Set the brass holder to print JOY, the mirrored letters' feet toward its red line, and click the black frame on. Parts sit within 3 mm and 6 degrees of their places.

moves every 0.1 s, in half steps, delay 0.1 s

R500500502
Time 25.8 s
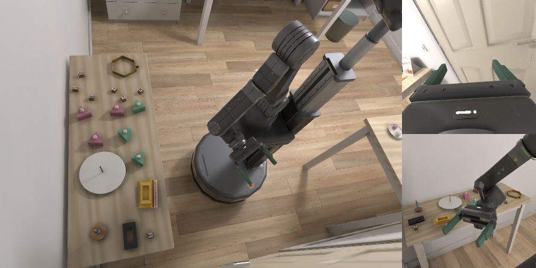C562 R598715324564507423424523439110e592625392

B503497500
B509490500
R500498502 B518481500
B527473500
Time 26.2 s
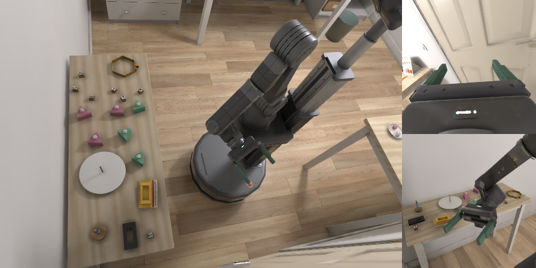C562 R595715326564507423424523439110e590625393

B534465500
B539460501
B541457501
B542456500
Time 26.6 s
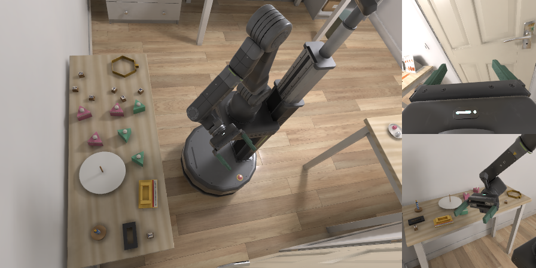C562 R576715338564507423424523439110e573625404

B541457500
B538461500
B533466500
B527473500
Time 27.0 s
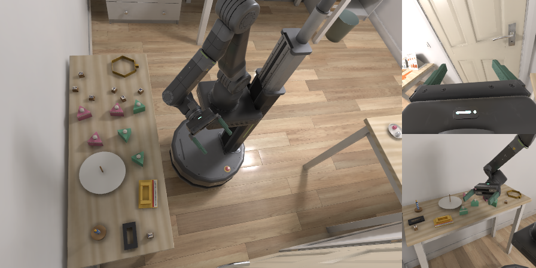C562 R554715352564507423424523439110e551625419

B519481501
B510490500
hold
R504500498
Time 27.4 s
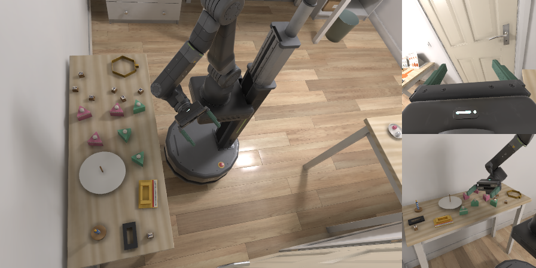C562 R546715358564507423424523439110e540624425

hold
hold
hold
hold
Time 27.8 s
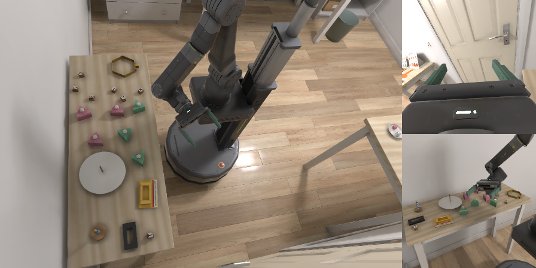C562 R546715357564507423424523439110e540625425

hold
R494500505500500500460
R483504513500500500460
R460510527500502500460
R437514539500508502500
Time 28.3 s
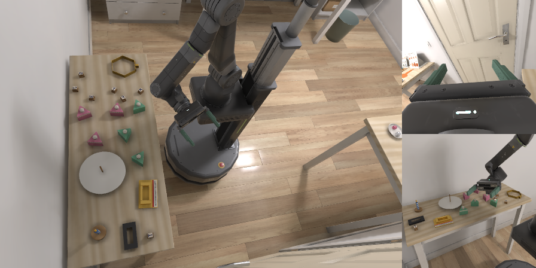C562 R544715358564507423424523439110e539625425

R420516550504516504460
R413518553506524504460
R418518551506532504500
R422518548505536506500
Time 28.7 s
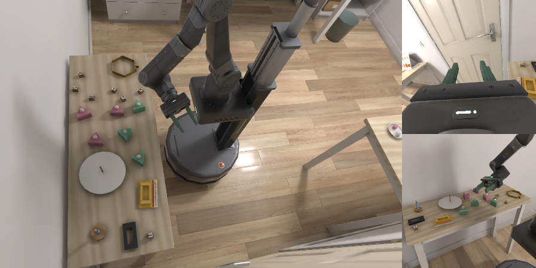C562 R527719368554510417417523449041e531626431

R424516546507536507500
R424516546507536507500
R424518546507536507500
R424518546510536505500
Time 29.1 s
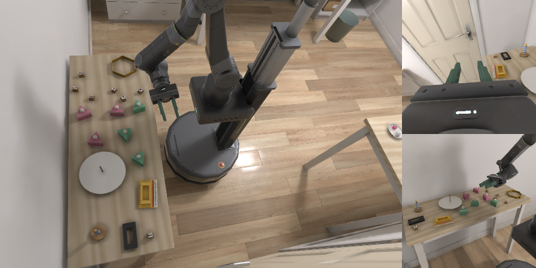C562 R510723379529516406406520474040e529626439

R424518546510536503500
R424518546510536505500
R422518546510536505500
R424518546510536503500
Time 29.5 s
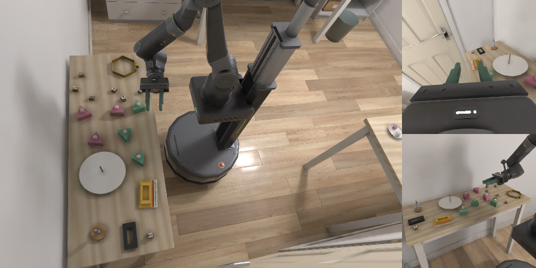C562 R490728390498525403402517506040e528626447

R424520546510536501500
R422520546510536503500
R422520546510536503500
R424520546510536501500
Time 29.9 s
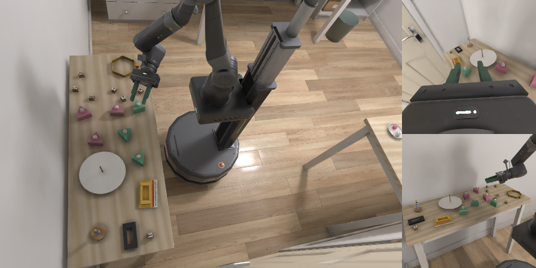C562 R472732401472531409407515534040e525627452

R424520546510536499500
R424522546510536499500
R424522546510536499500
R424524546510536499500
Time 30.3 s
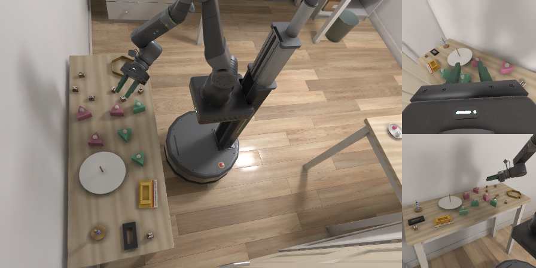C562 R457737410452537421418512556040e523628453

R422524546510536499500
R422526546510536497500
R424526546510536497500
R426526544510536495500
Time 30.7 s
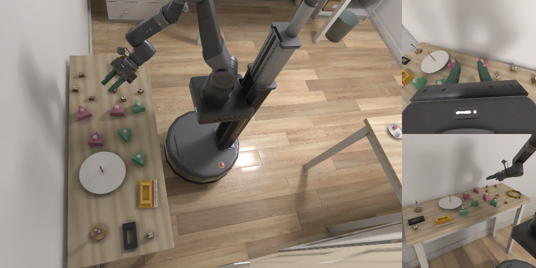C562 R439742420433543440436509577040e518631455

R424528544508538495500
R424530544508536495500
R424534544508536495500
R424536544508536495500
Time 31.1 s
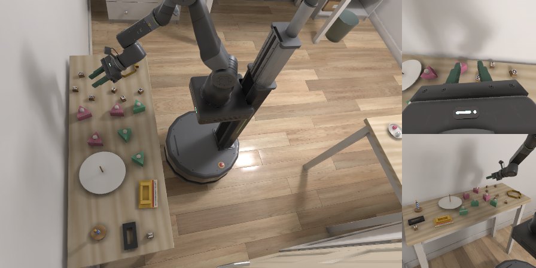C562 R421749431422550463460505591040e510636454

R426540544508532495500
R428546540506528495500
R439550535504520496500
R452550528502510498500
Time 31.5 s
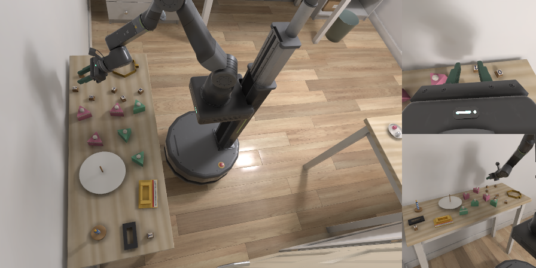C562 R403761441418556488486501599040e496647456

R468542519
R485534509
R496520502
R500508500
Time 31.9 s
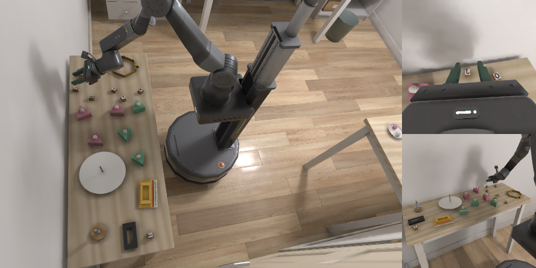C562 R396769445418556490488500599040e490654458

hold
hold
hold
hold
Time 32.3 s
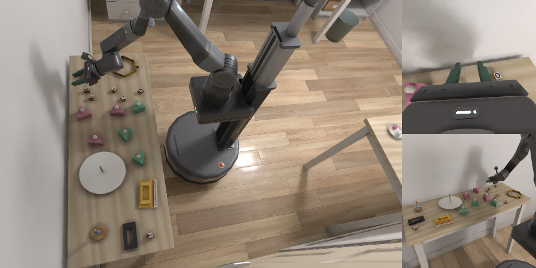C562 R396770445418556490488500599040e489655458

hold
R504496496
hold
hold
